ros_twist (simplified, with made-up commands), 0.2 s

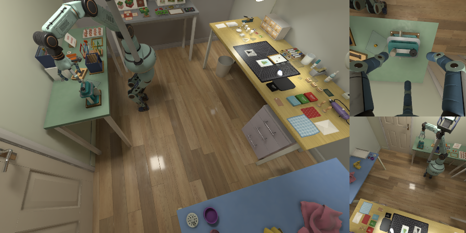R 282 520 1085, 1 0 -100, 34 94 0, 91, tips 0 -54 146, 46 27 147, -46 27 147. Base. Camera -257 1324 1760, -9 -50 -86, -99 16 1

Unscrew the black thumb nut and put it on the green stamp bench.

twist: {linear: {x: 0.001, y: 0.023, z: -0.003}, angular: {x: 0.00, y: 0.00, z: 0.00}}
gripper: {position: 0.092}
thumb: {thumb_x: 0.000, thumb_y: 0.000, thumb_z: 0.000}
index: {index_x: 0.000, index_y: 0.000, index_z: 0.000}
middle: {middle_x: 0.000, middle_y: 0.000, middle_z: 0.000}
cmd_vel: {linear: {x: 0.000, y: 0.000}, angular: {z: 0.00}}
